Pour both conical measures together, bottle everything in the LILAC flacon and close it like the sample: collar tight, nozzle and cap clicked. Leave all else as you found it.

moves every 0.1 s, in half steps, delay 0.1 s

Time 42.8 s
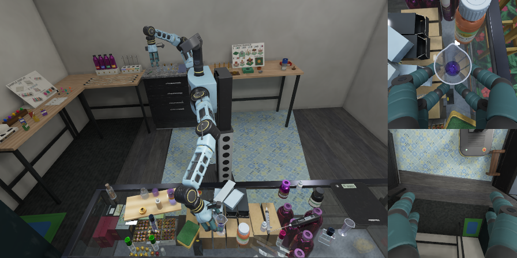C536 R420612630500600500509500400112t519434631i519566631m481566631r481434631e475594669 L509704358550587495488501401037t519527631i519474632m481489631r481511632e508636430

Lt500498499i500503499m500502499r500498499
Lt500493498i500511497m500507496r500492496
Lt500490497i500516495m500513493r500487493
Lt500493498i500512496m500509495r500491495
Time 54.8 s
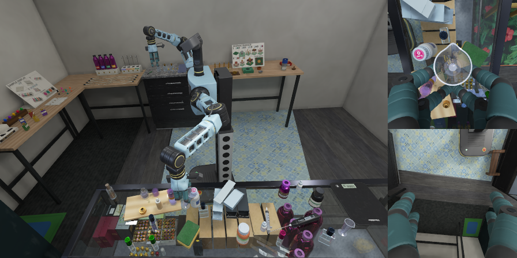C536 R420612630500600500509500400112t519434631i519566631m481566631r481434631e475594669 L481674371510599500491501400032t519525630i519476631m481494630r481505630e519618434

L612568450495504459500
L599582455494504465500
L584592462494504472500
L560592474495502481500
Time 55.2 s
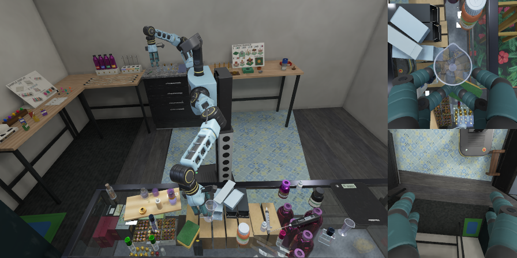C536 R420612630500600500509500400112t519434631i519566631m481566631r481434631e475594669 L500686362533594498490501401032t519525630i519476631m481494630r481505630e514622432

L536586486496502488500
L519564495
L509540499
L504522501
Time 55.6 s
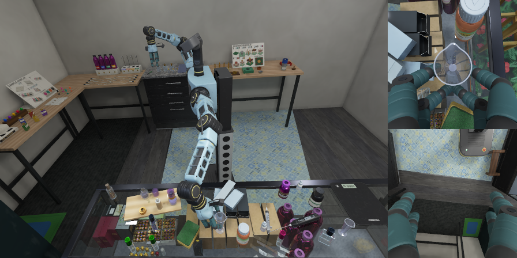C536 R420612630500600500509500400112t519434631i519566631m481566631r481434631e475594669 L508701358542591496489501401032t519525630i519476631m481494630r481505630e509630431

L503514503
hold
hold
hold
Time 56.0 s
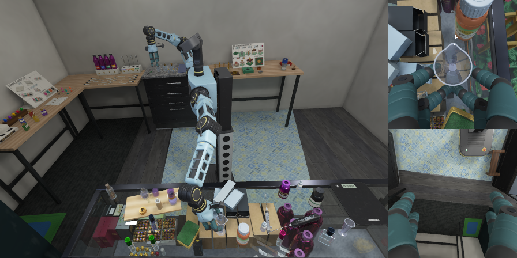C536 R420612630500600500509500400112t519434631i519566631m481566631r481434631e475594669 L509704358542591495489500401032t519525630i519476631m481494630r481505630e508631430

L502500501t500494498i500510497m500508496r500491496
Lt500499500i500499500m500501500r500501500
L502500501t500502500i500498500m500498500r500502500
Lt500504500i500496500m500496500r500504500
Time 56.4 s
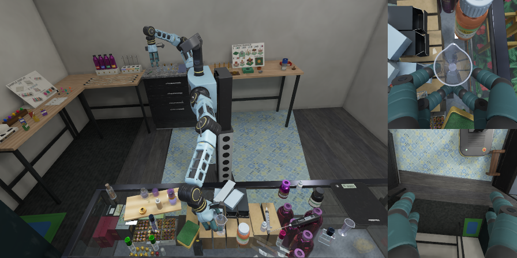C536 R420612630500600500509500400112t519434631i519566631m481566631r481434631e475594669 L508704358542591495488500401034t519525630i519475631m481494630r481506630e508632430

Lt500511500i500490500m500484500r500515500
Lt500516500i500485500m500473501r500527501
Lt500509500i500491500
Lt500501500i500497500m500484500r500516500
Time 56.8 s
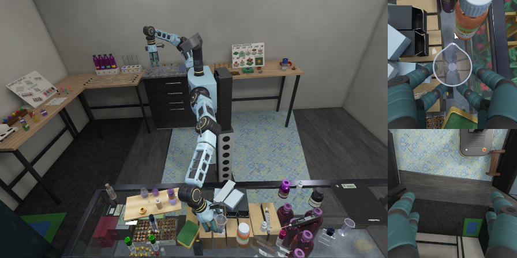C536 R420612630500600500509500400112t519434631i519566631m481566631r481434631e475594669 L508705358542591495488500401053t519536631i519466631m481480631r481519631e508632430

Lt500496500i500501500
hold
Lr500502500
hold
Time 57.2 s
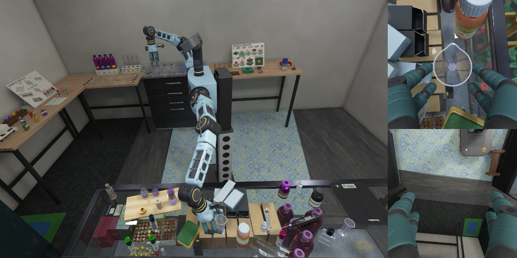C536 R420612630500600500509500400112t519434631i519566631m481566631r481434631e475594669 L508705358542591495488500401057t519536631i519463631m481465631r481535631e508632430

hold
L501480503
L500458504
L491428507
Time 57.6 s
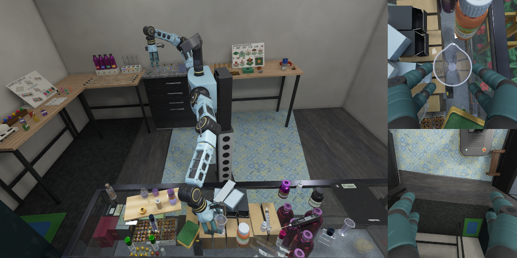C536 R420612630500600500509500400112t519434631i519566631m481566631r481434631e475594669 L508704358542591495488500401056t519536631i519463631m481464631r481536631e508631430

L476412516501502503500
L443418531506508507500e524468510
L410434548508516512500
L387454557512524518500
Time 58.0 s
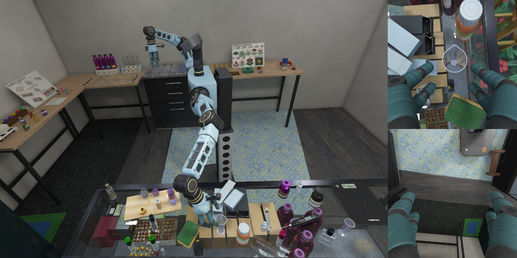C536 R420612630500600500509500400112t519434631i519566631m481566631r481434631e475594669 L504691360541591495487501401056t519536631i519463631m481464631r481536631e512625431

L379468562515532523500
L376480563516538526500
L376486565516540530500
L375492567515542532500
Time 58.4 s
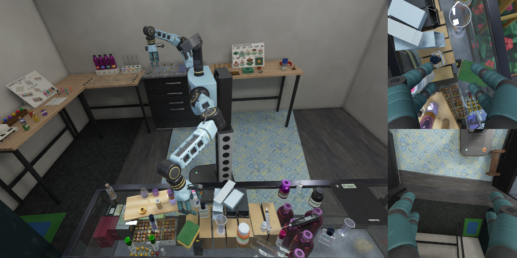C536 R420612630500600500509500400112t519434631i519566631m481566631r481434631e475594669 L483684370529596496469505405056t519536631i519463631m481464631r481536631e514622432

L375496567514542531500
L373502566510540530500
L374508564507536526500
L384516560505528521500
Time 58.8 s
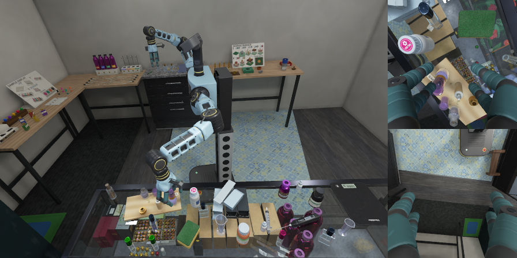C536 R420612630500600500509500400112t519434631i519566631m481566631r481434631e475594669 L460684382511599498445505416056t519536631i519463631m481464631r481536631e513624432

L397520554504520517500
L426524540503512510500
L453524527
L478518513
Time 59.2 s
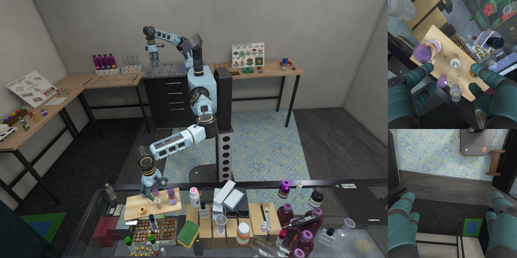C536 R420612630500600500509500400112t519434631i519566631m481566631r481434631e475594669 L441687391501600500434501425056t519536631i519463631m481464631r481536631e506629430

hold
hold
hold
hold
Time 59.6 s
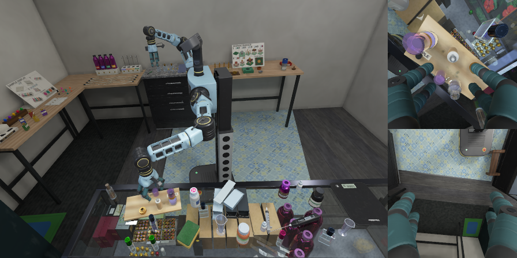C536 R420612630500600500509500400112t519434631i519566631m481566631r481434631e475594669 L438689392500600500433500425056t519536631i519463631m481464631r481536631e505631430

L501512503t500488500i500512500m500512500r500488500
L501526503499500502500
L502542501t500488500i500512500m500512500r500488500
L502550501t500498500i500503500m500503500r500496499
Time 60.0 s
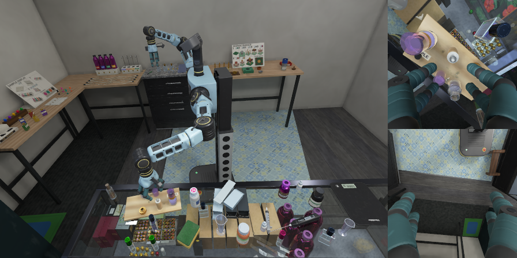C536 R420612630500600500509500400112t519434631i519566631m481566631r481434631e475594669 L438692392500600500433500425040t519527631i519471631m481472631r481529632e504631430

L502546501t500494499i500510498m500510498r500490497
L502534501t500499500i500503499m500503499r500496499
L502518501t500494499i500510498m500510498r500490498
L503506503t500499500i500502500m500502500r500499500
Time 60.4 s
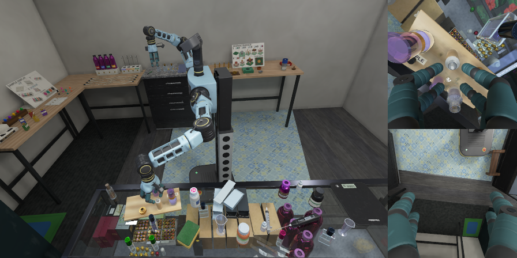C536 R420612630500600500509500400112t519434631i519566631m481566631r481434631e475594669 L438700392500600500433500425026t519521630i519479630m481480630r481520630e504633430

Lt500494499i500509498m500509498r500493498
Lt500502501i500497502m500496502r500505502
hold
Lt500497501i500501502m500501502r500499502
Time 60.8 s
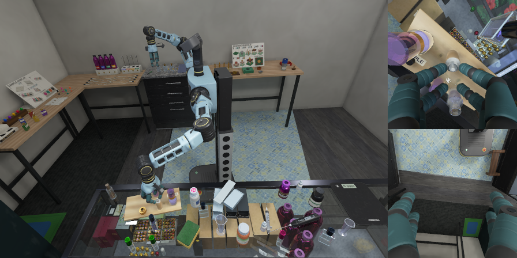C536 R420612630500600500509500400112t519434631i519566631m481566631r481434631e475594669 L438701392500600500433500425017t519517630i519485629m481485629r481515629e504633430

Lt500496500i500504500
Lt500495500i500506500m500505500r500495500
Lt500495500i500506500m500506500r500495500
Lt500495500i500505500m500506500r500495500
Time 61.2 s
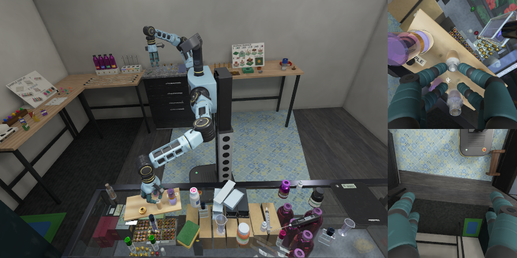C536 R420612630500600500509500400112t519434631i519566631m481566631r481434631e475594669 L438701392500600500433500425014t519516631i519485631m481485631r481515631e504633430

Lt500501500i500501500m500506500r500495500
Lt500501500m500506500r500495500
L502500501m500505500r500495500
Lr500495500
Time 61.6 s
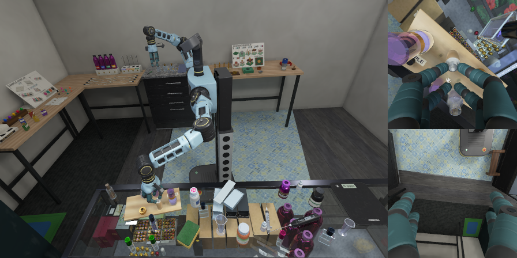C536 R420612630500600500509500400112t519434631i519566631m481566631r481434631e475594669 L438701392500600500433500425012t519515632i519487632m481492631r481510631e504633430

Lt500496499i500506498m500504498r500496498
Lt500492497i500512495m500510495r500491495
Lt500489495i500517492m500515491r500486492
L501494503t500489495i500517492m500515491r500485492
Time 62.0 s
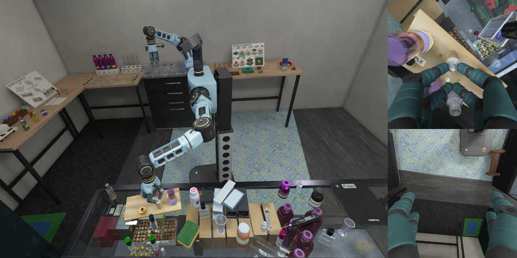C536 R420612630500600500509500400112t519434631i519566631m481566631r481434631e475594669 L438701392500600500433500425010t519514631i519488631m481495631r481507631e504633430

L501478503m500515492
L501454503
L499422504
L489398513
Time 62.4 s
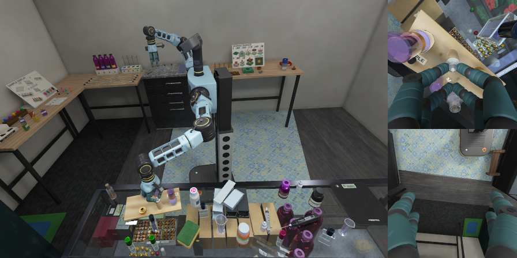C536 R420612630500600500509500400112t519434631i519566631m481566631r481434631e475594669 L438698392500600500433500425009t519513630i519488631m481495630r481506630e504632430

L458406537
L426432563
L405466579501502498500
L405490579e421546510
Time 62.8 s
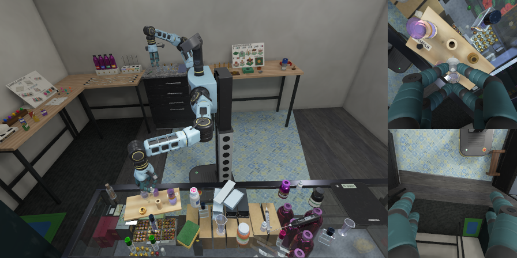C536 R420612630500600500509500400112t519434631i519566631m481566631r481434631e475594669 L432682397500600500433499425008t519513630i519488631m481495630r481506630e501634430

L426510561
L453518542
L479516522
L494508510501500503500
